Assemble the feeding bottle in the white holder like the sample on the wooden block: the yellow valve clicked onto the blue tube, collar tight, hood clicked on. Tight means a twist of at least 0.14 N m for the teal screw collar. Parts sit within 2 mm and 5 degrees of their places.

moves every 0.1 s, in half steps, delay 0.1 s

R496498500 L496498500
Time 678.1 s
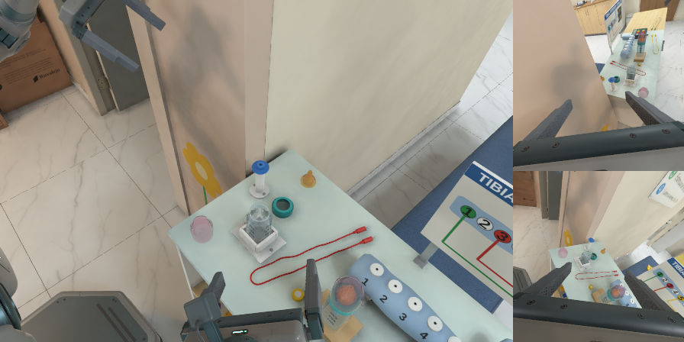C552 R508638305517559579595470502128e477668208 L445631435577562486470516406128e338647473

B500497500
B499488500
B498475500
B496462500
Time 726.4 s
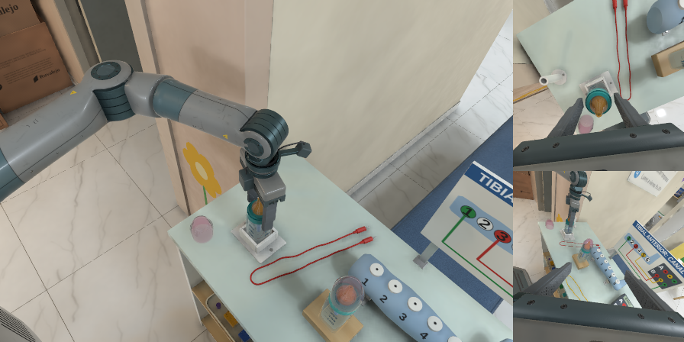C552 R554638251517559579595470502128e523668155 L508695366500600500550500414074e431633401

hold
hold
hold
L496498500500500500481
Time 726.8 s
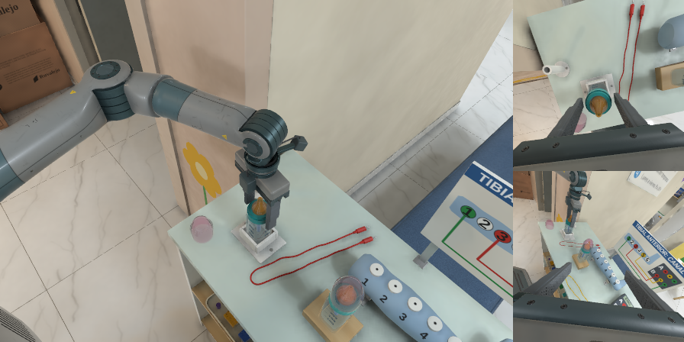C552 R554638251517559579595470502128e523668155 L509695366501600500558500418074e431633401

hold
hold
hold
L498498500500506500500
L498498500500540500496
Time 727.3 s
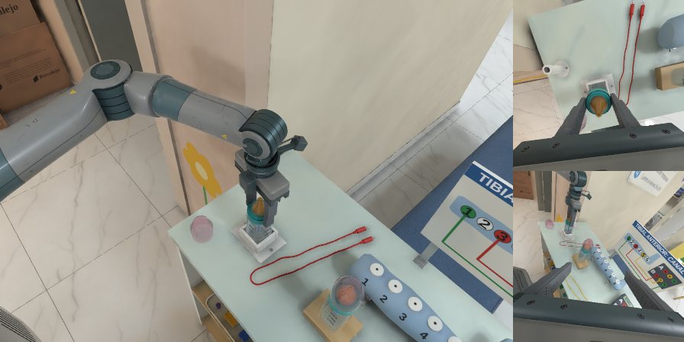C552 R554638251517559579595470502128e523668155 L508695366501600500558500419058e431633401

L498498500500578500500
L496498500500608500500
L496496500500622500500
L496496500500626500500
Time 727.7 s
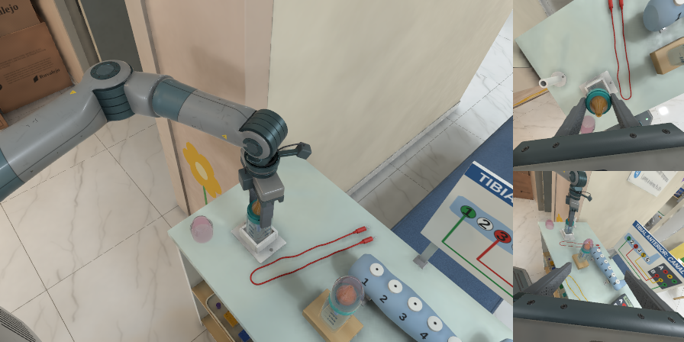C552 R554638251517559579595470502128e523668155 L509695366501600500519500402058e430634401

L496496500502626500500
L498498500502626500500
L498498500502626500500
L498498502502628500500
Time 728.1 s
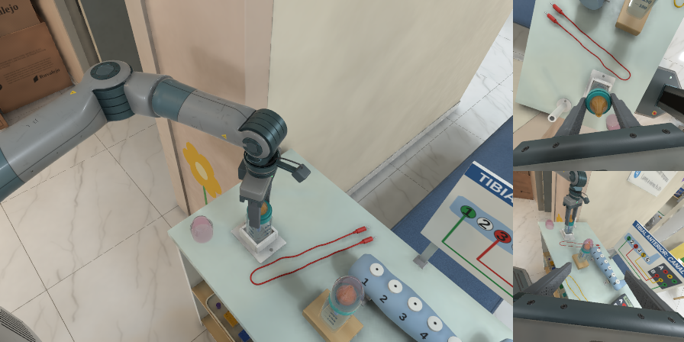C552 R554638251517559579595470502128e523668155 L508695366500600500443500418058e431634401

L498498502502628500500
L498498502500628500500
L498498502502624500500
L498498500500612498505
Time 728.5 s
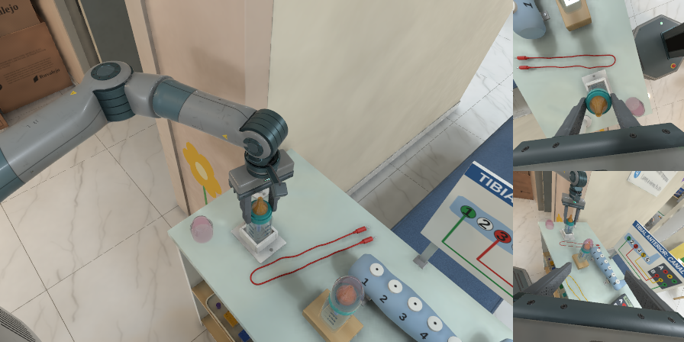C552 R554638251517559579595470502128e523668155 L508695366500600500406500466059e431634401

L498498500502592498500
L498498500500558500500
hold
L498498500500514500500
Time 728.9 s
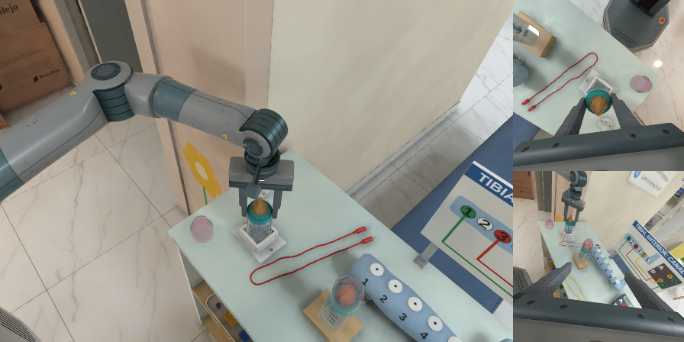C552 R554638251517559579595470502128e523668155 L508695366500600500401500514059e431634401

hold
hold
hold
hold
hold
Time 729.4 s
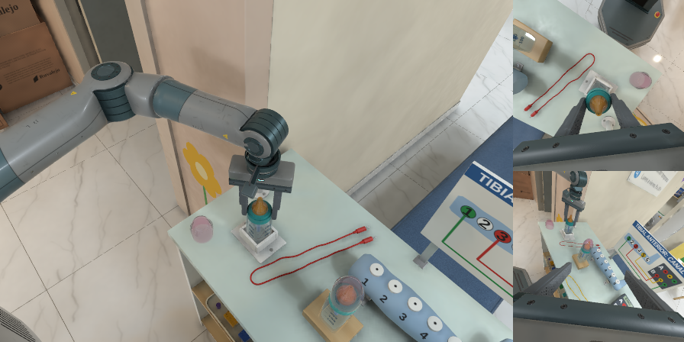C552 R554638251517559579595470502128e523668155 L508695366500600500401500515058e431634401

L498498500500502498522
hold
hold
L496498500
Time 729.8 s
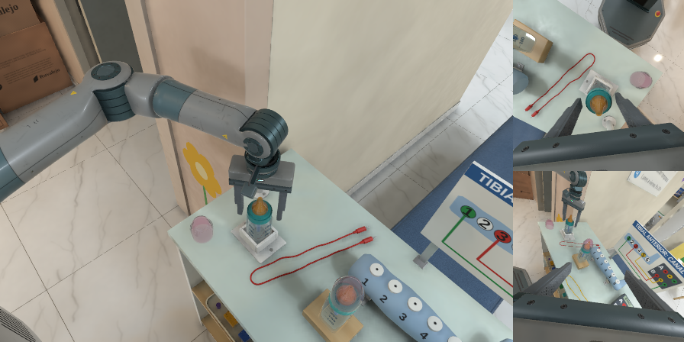C552 R554638251517559579595470502128e523668155 L509695366501600500401501516080e431634401

L496488500
L496472500
L496442500
L494410501500498500500
L482392502498492496500
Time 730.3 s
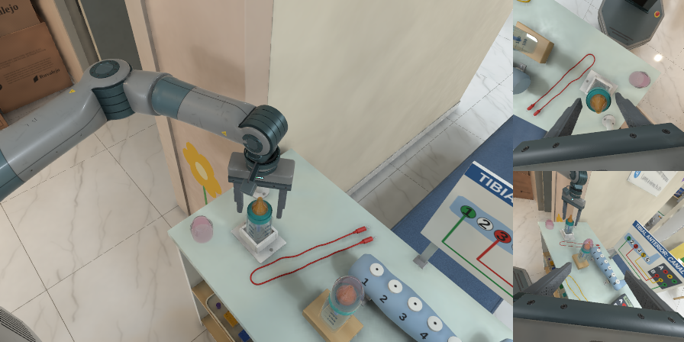C552 R554638251517559579595470502128e523668155 L508688366501600500401501516080e431630401

L463392504495480489500
L443412507492470483500
L430440512488462478500
L426470511486458478500
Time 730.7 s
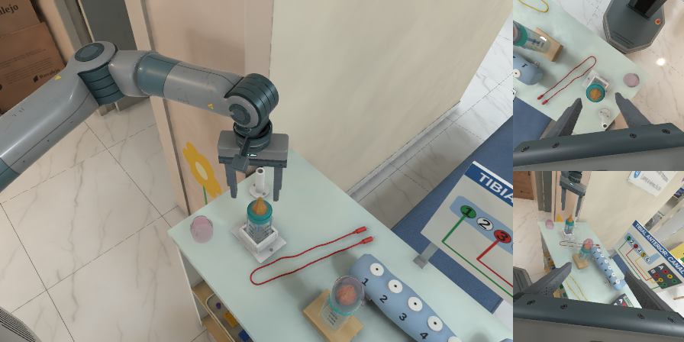C552 R554638251516559579595470502128e523668155 L501673367509600498400509502080e421623406

L426488511484456478500
L429502508482456480500
L431510508482458480500
L435518506480458482500
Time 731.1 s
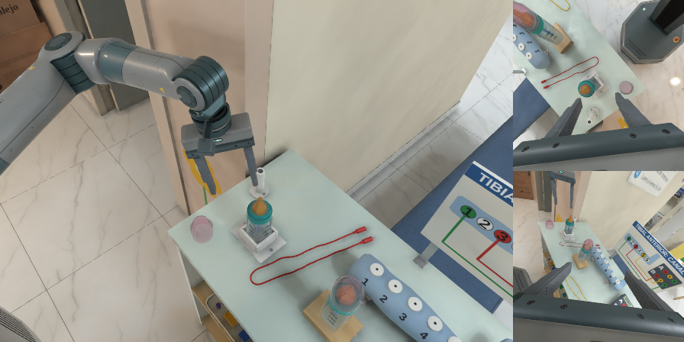C552 R554638251517559579595470502128e523668155 L491672368521598493404519479080e403627415

L437526509478460481500
L441534507476460481500
L445540508476460481500e391550523
L447546506476460481500
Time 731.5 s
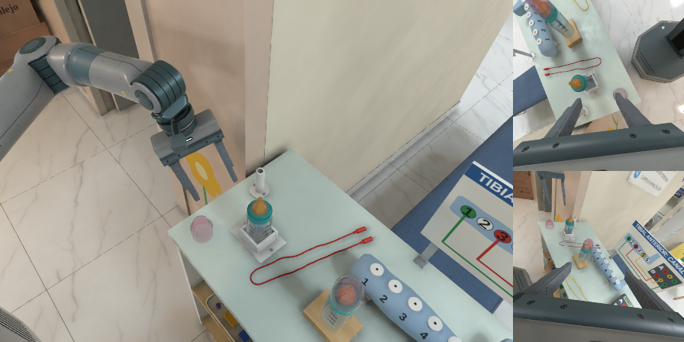C552 R554638251517559579595470502128e523668155 L482676370534593488414526455080e385635420

L449550506474460483500
L451554504472462483500
L451556504470462482500
L451556506470464484500
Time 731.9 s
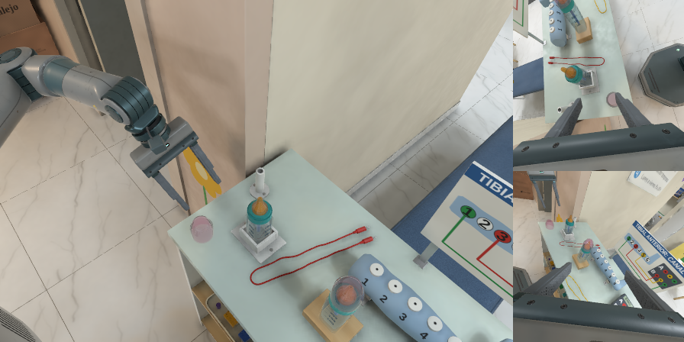C552 R554638251517559579595470502128e523668155 L473686371548586484432525431080e367645421

L451556506470464484500
L455554505468466484500
L464556502466466484500
L474558501466468484500
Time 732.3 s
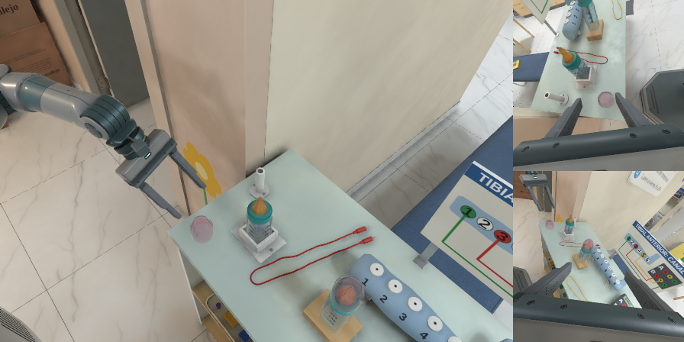C552 R554638251517559579595470502128e523668155 L466695372559578479449516415080e348654418

L488558499465470486500
L498552496469474488500
L507542495475480491500
L507528495485486494500
